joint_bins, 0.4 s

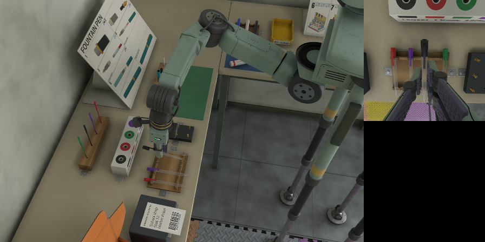R joints 7 106 -84 100 -78 92 82, 597 356 871, 7 2 -100, 21 -98 -1, 8. Torso joints 571. Camera 273 958 1865, 24 -58 -78, -93 -38 0

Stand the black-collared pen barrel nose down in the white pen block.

130 140 132 151 85 120 149 1 127
